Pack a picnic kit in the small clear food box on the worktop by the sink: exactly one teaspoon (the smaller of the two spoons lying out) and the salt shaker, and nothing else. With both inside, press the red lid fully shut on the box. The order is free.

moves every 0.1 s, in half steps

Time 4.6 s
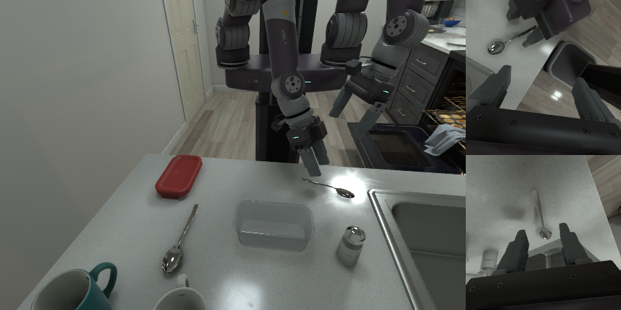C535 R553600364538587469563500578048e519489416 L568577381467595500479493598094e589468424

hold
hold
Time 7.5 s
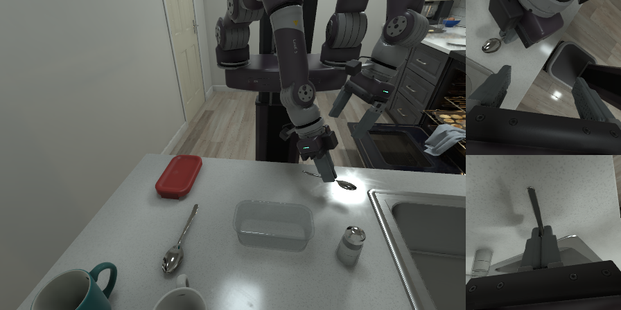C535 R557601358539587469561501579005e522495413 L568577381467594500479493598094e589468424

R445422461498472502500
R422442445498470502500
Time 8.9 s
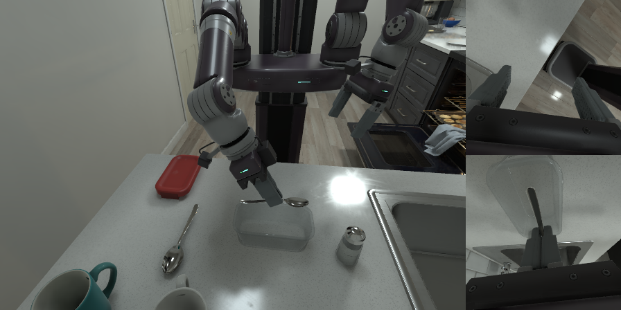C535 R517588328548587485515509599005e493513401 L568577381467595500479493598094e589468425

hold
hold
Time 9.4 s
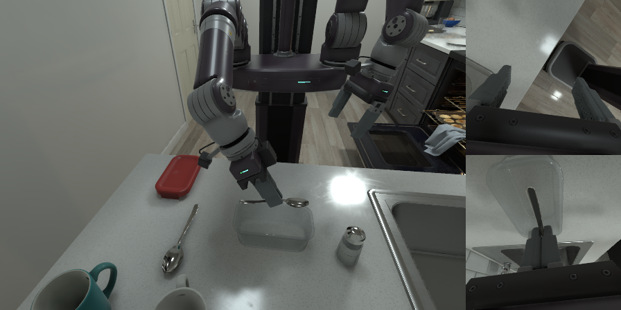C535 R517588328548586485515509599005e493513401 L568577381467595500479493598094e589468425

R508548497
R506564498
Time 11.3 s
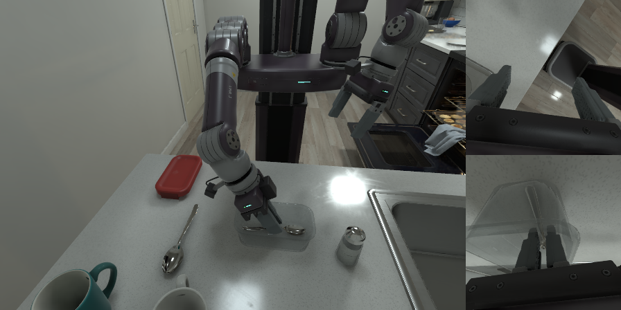C535 R518608327548587485515509599014e493530399 L568577381467595500479493598094e589468425

hold
hold
R500484504504500500500
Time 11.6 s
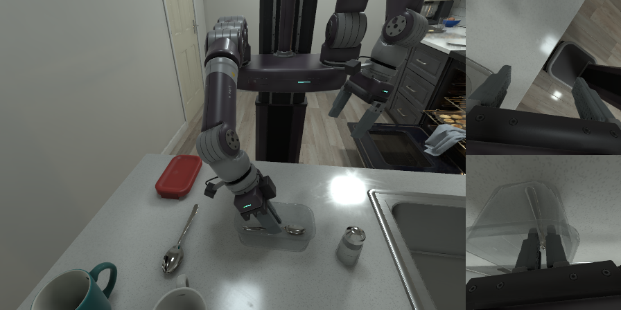C535 R518608327548586485515509599014e493530399 L568577381467595500479493598094e589468425

R500474506508500497500
R501476512510500497500
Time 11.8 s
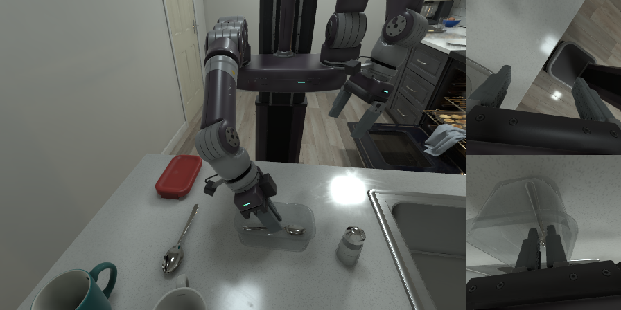C535 R518607327548587487515507599014e493530399 L568577381467595500479493598094e589468425

R503488518512500497500
R506494524512500497500
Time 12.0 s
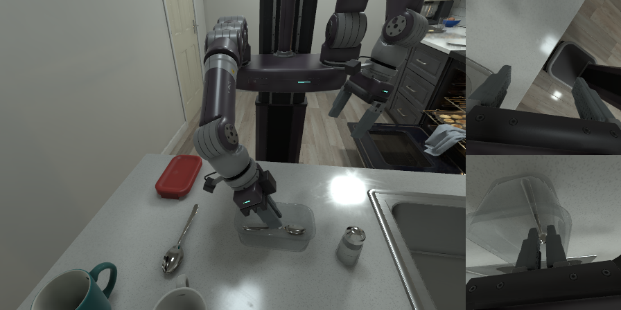C535 R518605329549587491515502599014e493531399 L568577381467595500479493598094e589468425

R506498532510500499500
R504496534506500500500
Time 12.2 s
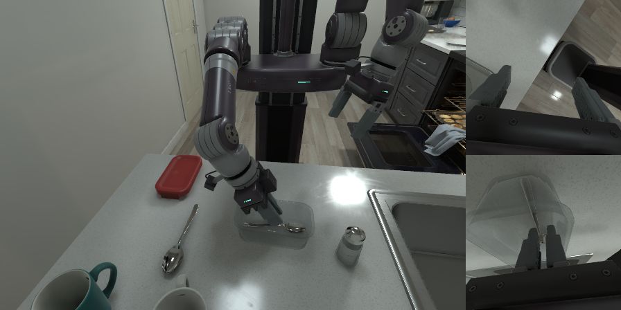C535 R519605332550587494515498599014e493528399 L568577381467595500479493598094e589468425

R504496534
R504496528
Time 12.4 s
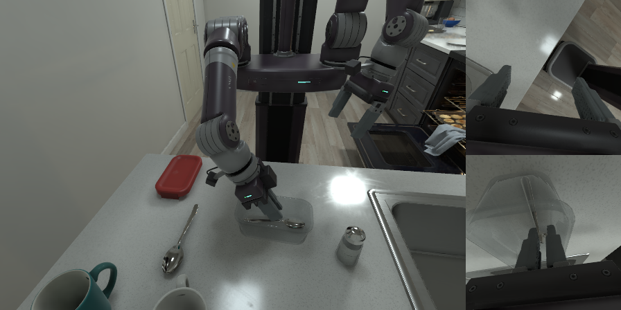C535 R519605335550587495515497599014e493523399 L568577381467595500479493598094e589468425

R501492522
R501474510
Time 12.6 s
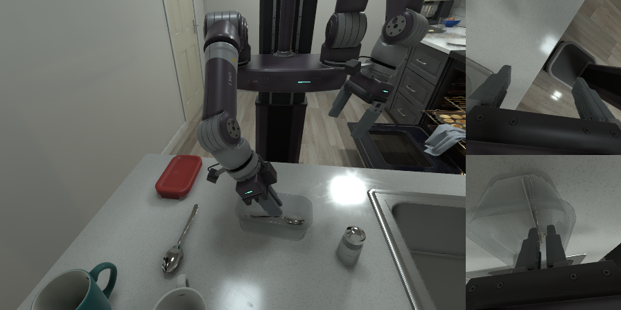C535 R520604337550587495515497599014e494520400 L568577381467595500479493598094e589468424

R500454500
R500432494498500500500
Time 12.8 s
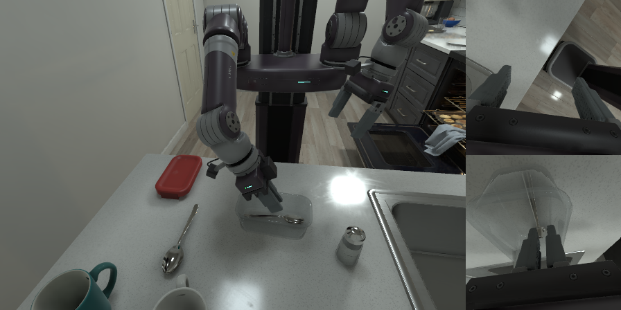C535 R520600337550587495515497599014e494517400 L568577381467595500479493598094e589468424

R498424494494500500500
R498444496
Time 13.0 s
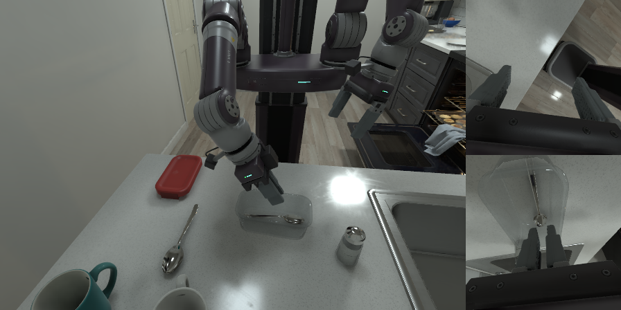C535 R519592336550587493515499599014e494511402 L568577381467595500479493598094e589468424

hold
R500496502
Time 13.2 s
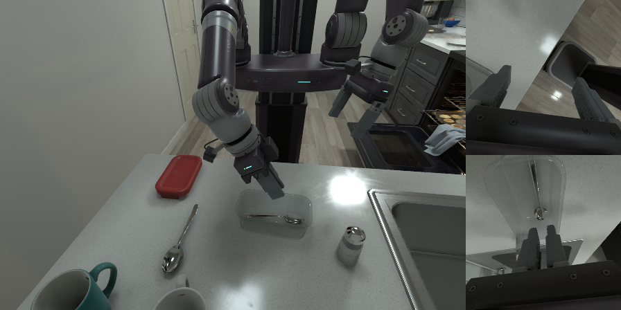C535 R519589336549587492515500599014e494510402 L568577381467595500479493598094e589468424

hold
R496498506498498502500 L500498498498502500500
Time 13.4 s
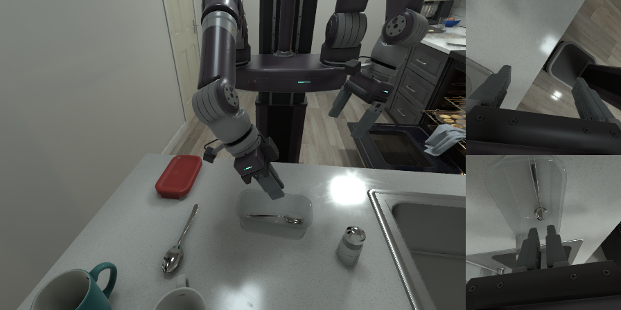C535 R519590335550587493515500599014e494510402 L568577381467595500479493598094e589468424

R476498530489486509500 L497500484486518501500
R456500557479474515513 L492502466470536504500
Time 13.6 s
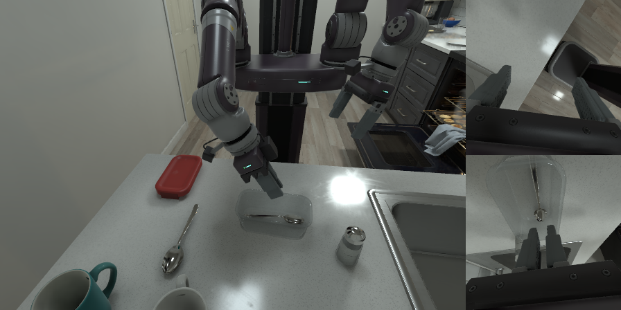C535 R518590337548588492511503599014e493506403 L568577379467594498484496599094e589469424

R439500578473464520500 L487504453460548507500
R432500589473460522530 L486504443456554505481
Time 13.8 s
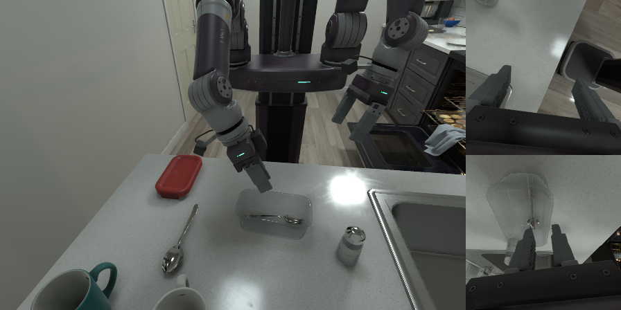C535 R512590345543590488499513599027e491497407 L567577375464593492501509600094e589470424

R428500593475460524500 L488504437452556501500
R428502593477462523508 L488504433450554499481
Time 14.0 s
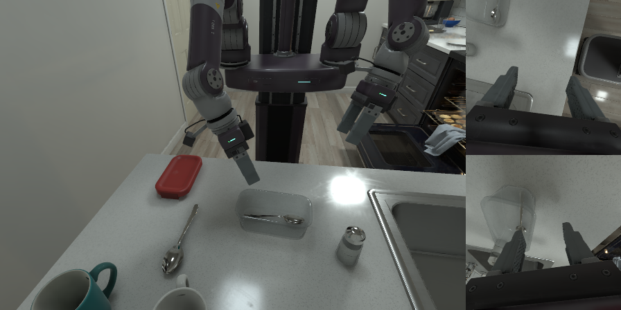C535 R506590352539591486487520597058e489489412 L565578370462591486516521596075e590473422

R428502593480462525500 L488506431448552497500
R428502593482460525500 L486508431448552495500
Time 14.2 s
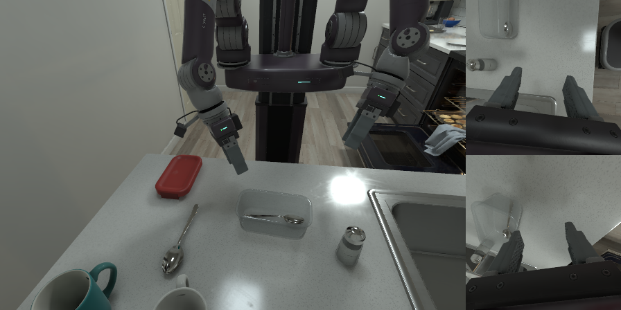C535 R497591363532593482469528591064e486483417 L564579361458588476538541583064e590477421

R430504593484460525500 L486508433445552491500
R430506593484460525500 L488508431445550487500
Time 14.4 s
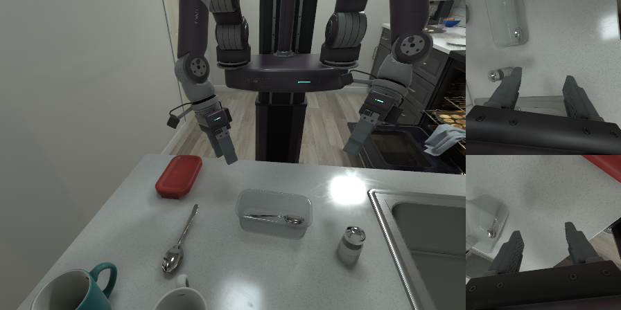C535 R489591372526594480454531584064e483479422 L562580353455584468553554565064e590482420

R428508593484460527500e471472540 L488510431445548486500
R428510591484458531500e470476538 L488510433445546484500
